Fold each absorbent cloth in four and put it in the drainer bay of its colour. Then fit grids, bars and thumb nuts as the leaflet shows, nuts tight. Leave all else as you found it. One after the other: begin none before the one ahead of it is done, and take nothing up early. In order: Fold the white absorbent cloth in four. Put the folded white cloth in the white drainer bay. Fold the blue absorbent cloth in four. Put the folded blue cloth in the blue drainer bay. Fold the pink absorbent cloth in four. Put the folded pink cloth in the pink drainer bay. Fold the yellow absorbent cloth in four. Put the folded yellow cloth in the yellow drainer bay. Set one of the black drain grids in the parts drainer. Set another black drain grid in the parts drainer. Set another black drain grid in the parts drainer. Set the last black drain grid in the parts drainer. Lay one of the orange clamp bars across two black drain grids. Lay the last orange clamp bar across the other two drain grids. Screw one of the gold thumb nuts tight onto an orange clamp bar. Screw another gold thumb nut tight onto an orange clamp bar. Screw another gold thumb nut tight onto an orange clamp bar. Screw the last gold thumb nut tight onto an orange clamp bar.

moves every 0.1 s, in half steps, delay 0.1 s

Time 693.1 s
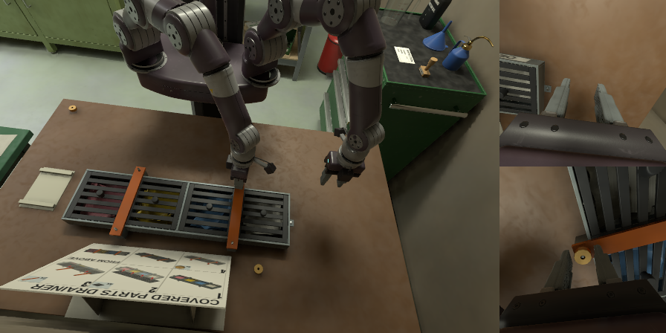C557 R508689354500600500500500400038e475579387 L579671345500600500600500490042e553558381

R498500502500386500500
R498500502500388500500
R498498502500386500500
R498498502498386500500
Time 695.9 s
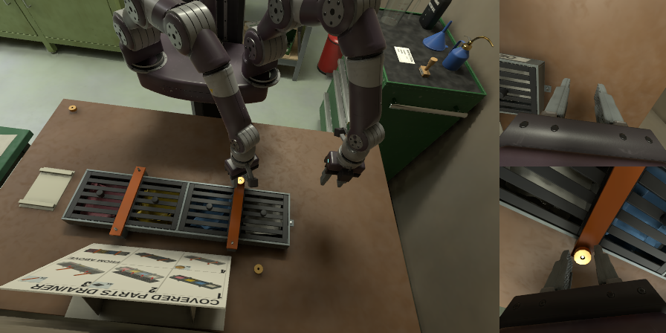C557 R508689354500600500414500449038e475579387 L579671345500600500600500490042e553558381

hold
hold
R498498502500500500500
R498498502500500500490
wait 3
R498498502500524500500
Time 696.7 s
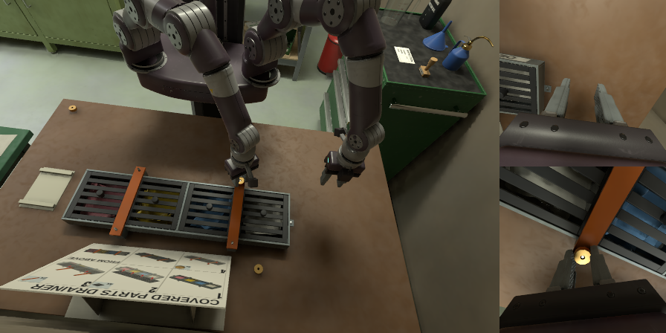C557 R508689354500600500414500449027e475579387 L579671345500600500600500490042e553558381

R498498502500568500500
R498498502500602500500
R498498500500612498500
R496498502500614498500
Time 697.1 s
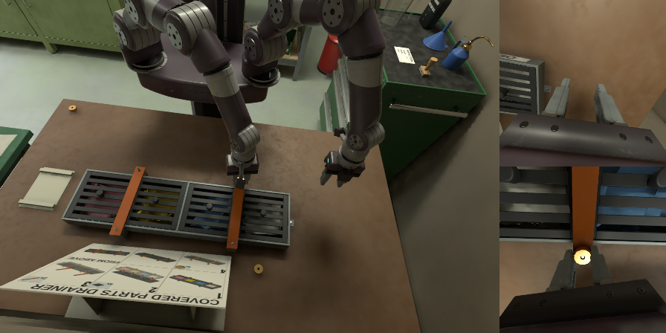C557 R508689354500600500400500509027e475579387 L579671345500600500600500490042e553558381

R496498502500614500500
R496500502502614500500
R496500502500614498500
R498500502500614498500
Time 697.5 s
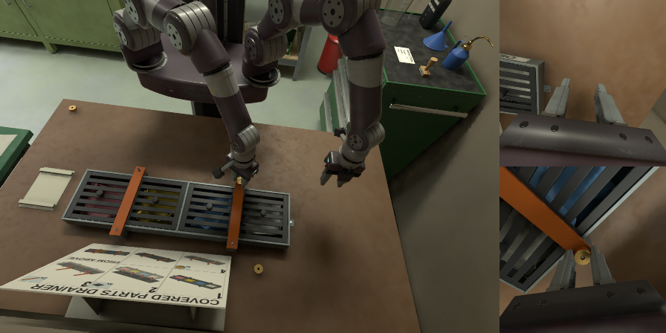C557 R508689354500600500439500579028e475579387 L579671345500600500600500490042e553558381

R498498504500614500500
R498498504500614500500
R498498502500614498500
R498498502500614498500
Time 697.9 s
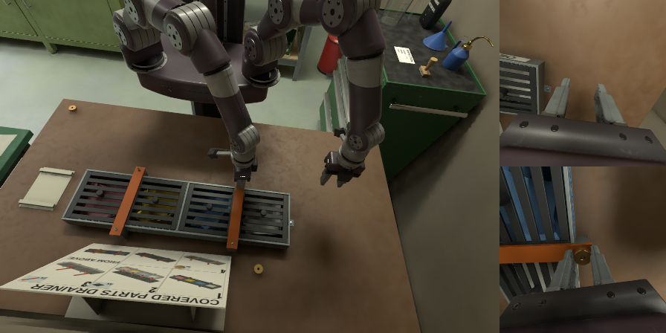C557 R508689354500600500516500599027e475579387 L579671345500600500600500490042e553558381

R498498502500614498500
R498498502500616500500
R498498502500614500500
R498498500500616500500
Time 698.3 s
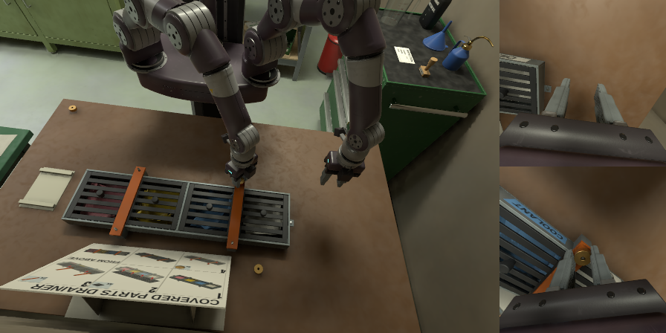C557 R508689354500600500583500556028e475579387 L579671345500600500600500490042e553558381

R498498500500616500500
R498498502500612498490
R496498502498614498490
R496498502500614500490
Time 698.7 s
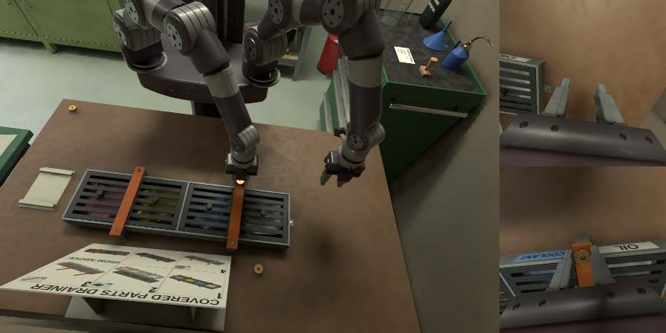C557 R508689354500600500597500477027e475579387 L579671345500600500600500490042e553558381

R496500502500616500490
R496500502500616498500
R498498504500612498500
R498498504500614498500
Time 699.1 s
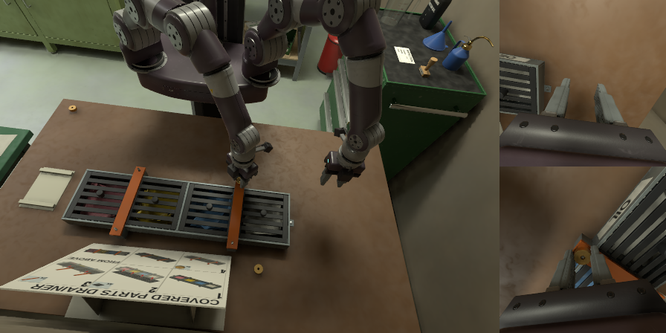C557 R508689354500600500549500413027e475579387 L579671345500600500600500490042e553558381

R498498504500614500500
R496498502500614500500
R496498502500614500500
R498498502500590498500
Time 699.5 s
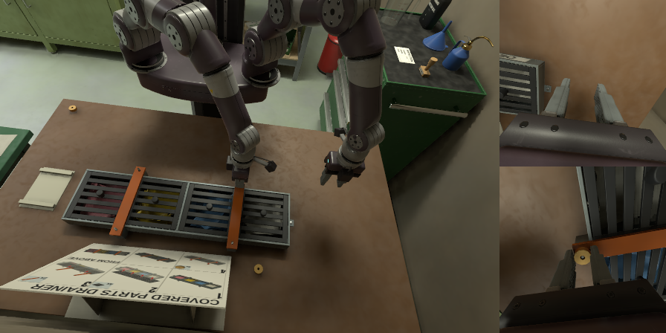C557 R508689354500600500469500405028e475579387 L579671345500600500600500490042e553558381

R498498502500546500500
hold
hold
hold
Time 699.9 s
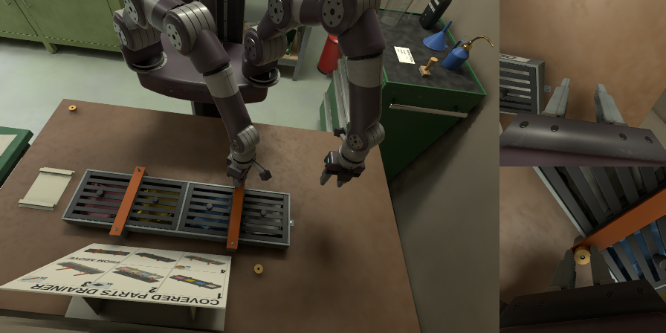C557 R508689354500600501451500413027e475579387 L579671345500600500600500490042e553558381

hold
hold
R498498502498500500514
R498498502498500500511
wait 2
R498500502500474500500
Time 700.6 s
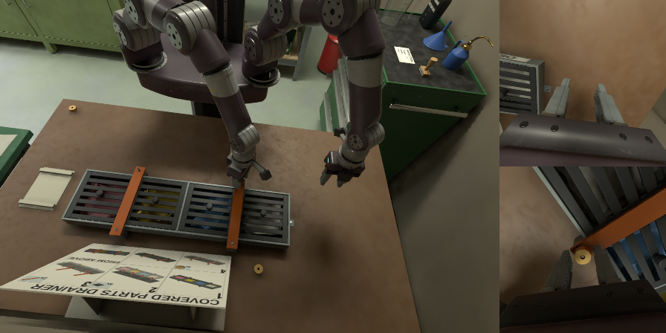C557 R508689354500600500450500413038e475579387 L579671345500600500600500490042e553558381

R498500502500432500500
R498498502500400500500
R498498502500390500500
R498498502500386500500
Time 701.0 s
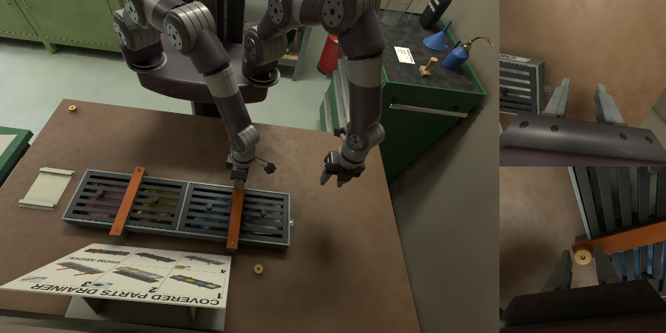C557 R508689354500600500501500400038e475579387 L579671345500600500600500490042e553558381

R498498502500388500500
R498498502500386500500
R498498502500386500500
R498498502500386502500
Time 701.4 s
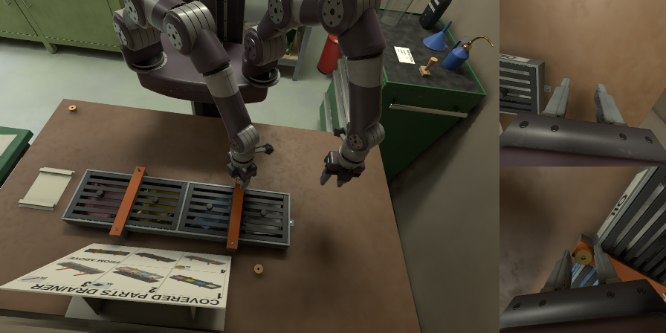C557 R508689354500600500573500432038e475579387 L579671345500600500600500490042e553558381

R498498502500386502500
R498498502500386500500
R498498500500388500500
R498498500498386500500
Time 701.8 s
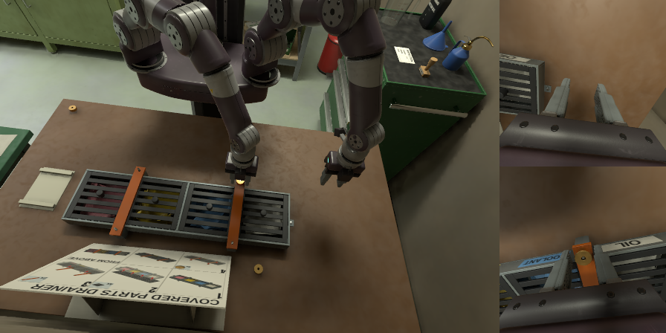C557 R508689354500600500600500508038e475579387 L579671345500600500600500490042e553558381

R498498502498386500500
R498498504500388500500
R498498502500386502500
R498498502500388502500
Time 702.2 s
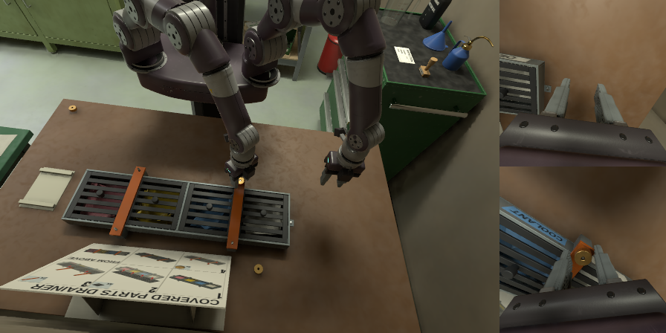C557 R508689354500600500562500579038e475579387 L579671345500600500600500490042e553558381

R498498502500388500500
R498498502500386500500
R498498502498386500500
R500498502498388500500
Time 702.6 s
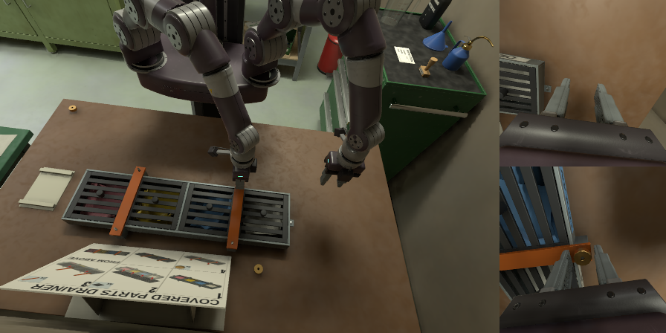C557 R508689354500600500485500599038e475579387 L579671345500600500600500490042e553558381

R498498502498386500500
R498498502500388500500
R498498502500388500500
R498498500498388500500
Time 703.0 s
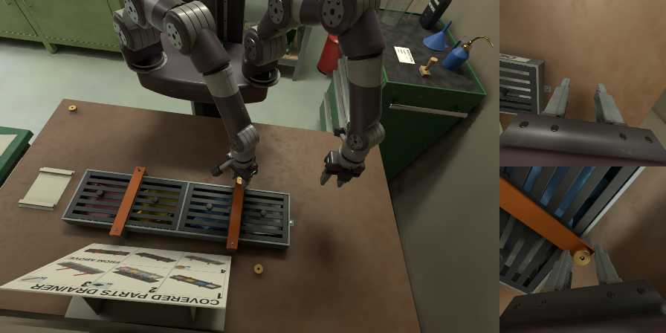C557 R508689354500600500417500556038e475579387 L579671345500600500600500490042e553558381

R498498502498386500500
R498498502500386502500
R498498502500388502500
R498498502500412500500
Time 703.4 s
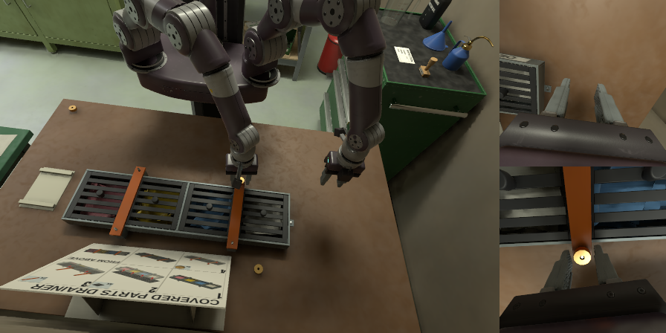C557 R508689354500600500403500477038e475579387 L579671345500600500600500490042e553558381

R498498502500456498500
hold
hold
R498498502500500500481
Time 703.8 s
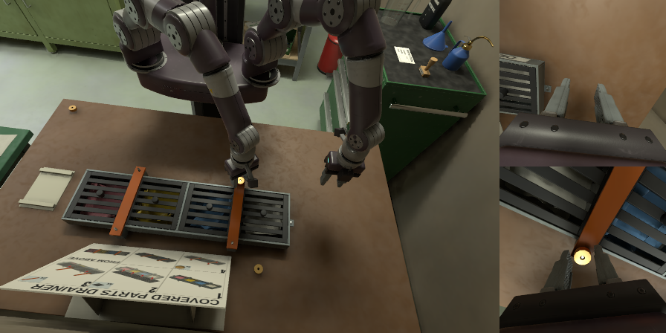C557 R508689354500600500414500449038e475579387 L579671345500600500600500490042e553558381

hold
hold
hold
R498498502498502500490
hold
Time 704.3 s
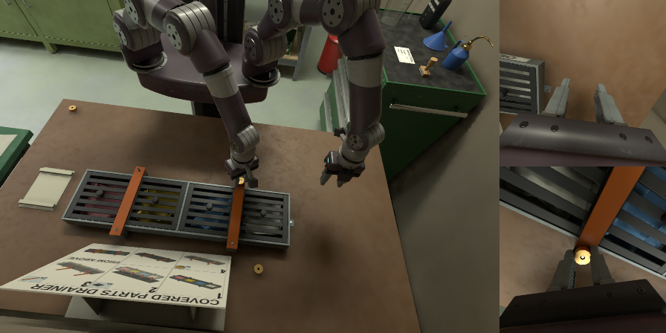C557 R508689354500600500414500449027e475579387 L579671345500600500600500490042e553558381

R498498502500500500500
hold
R498498502500524500500
R498498502500568500500
R498500502500600500500
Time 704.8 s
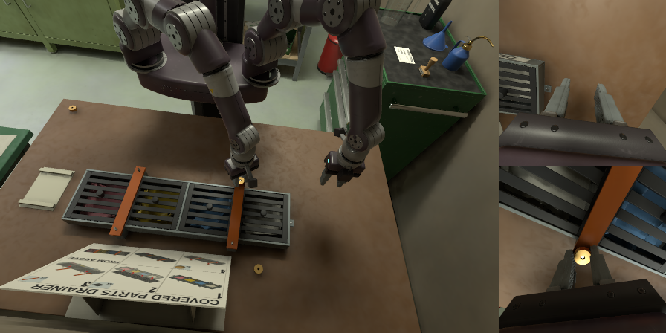C557 R508689354500600500408500461027e475579387 L579671345500600500600500490042e553558381

R498500502500612498500
R498498502500616498500
R496498502500614500500
R496498502500614500500
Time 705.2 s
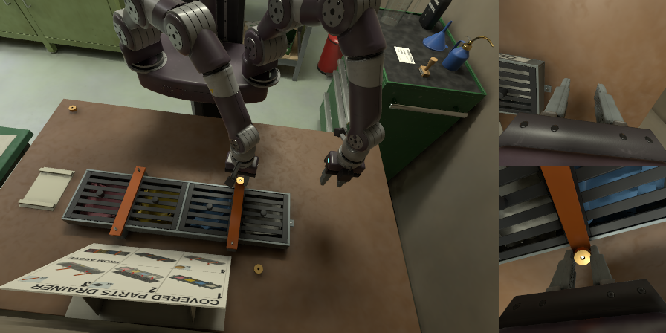C557 R508689354500600500408500538028e475579387 L579671345500600500600500490042e553558381

R496498502500616498500
R496498502500614498500
R496500502500614498500
R498500502500614498500
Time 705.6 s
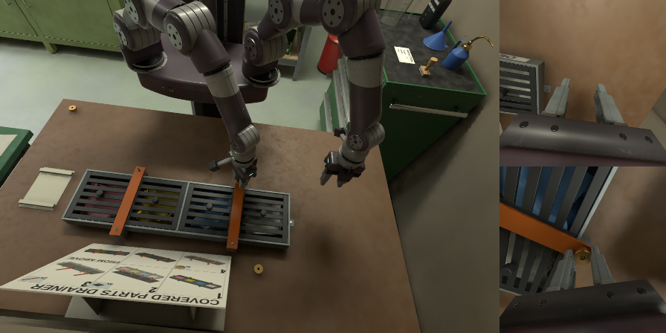C557 R508689354500600500466500594027e475579387 L579671345500600500600500490042e553558381

R498498504500612498500
R498498502500616500500
R498498502500614500500
R500498502500614498500
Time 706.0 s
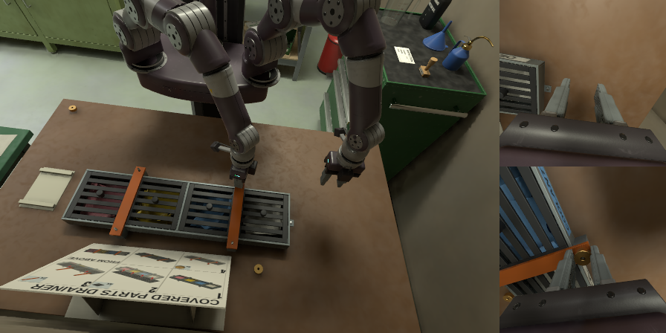C557 R508689354500600501546500589028e475579387 L579671345500600500600500490042e553558381

R498498502498612498500
R498498502500614498500
R498498502500616500500
R498498500500616500500
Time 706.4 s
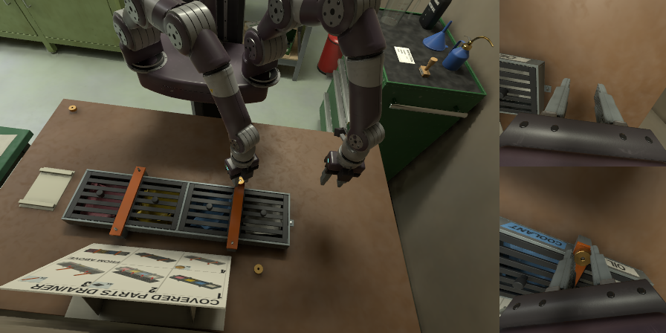C557 R508689354500600500596500527027e475579387 L579671345500600500600500490042e553558381

R498498500500614498500
R498498502500614498500
R496498502500612498500
R496498502500616498500
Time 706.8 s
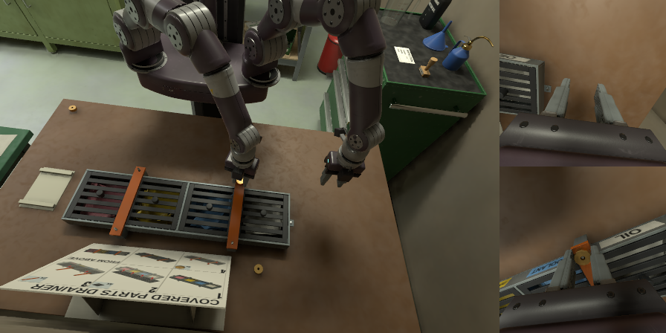C557 R508689354500600500586500448028e475579387 L579671345500600500600500490042e553558381

R496500502500614498500
R498500504500616498500
R498500502500614500500
R498498502500614500500
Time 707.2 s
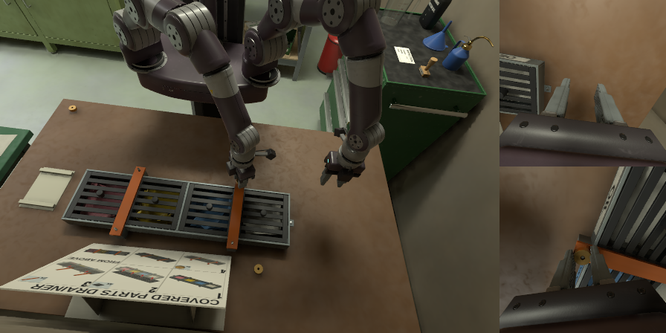C557 R508690354500600500520500402028e475579387 L579671345500600500600500490042e553558381

R498498502500614498500
R498498502500590498500
R498498502498546500500
hold
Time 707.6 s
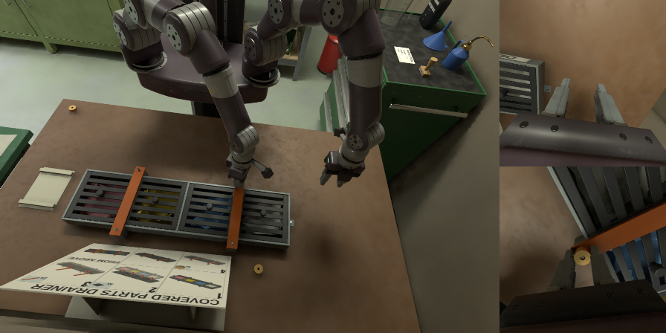C557 R508690354500600500452501412028e475579387 L579671345500600500600500490042e553558381

hold
R498498502500500500500
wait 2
R498498502500500500515
R498498502500500500511
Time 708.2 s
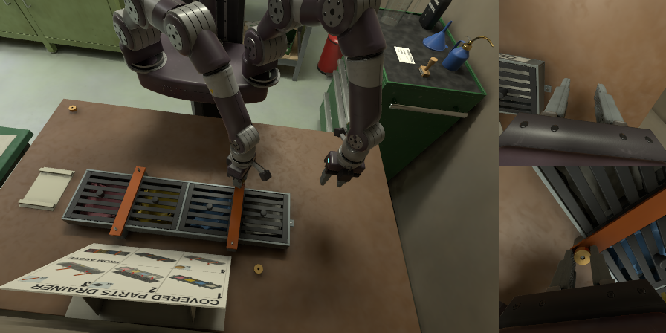C557 R508690354500600500451500413034e475579387 L579671345500600500600500490042e553558381

hold
hold
R498498502500476500500
R498498502500432500500
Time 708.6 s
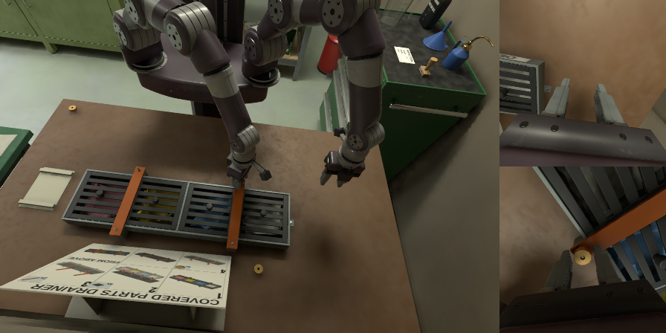C557 R508690354500600500456500410038e475579387 L579671345500600500600500490042e553558381

R498498502500398500500
R498498502500388500500
R498498502500386500500
R498498502500386500500
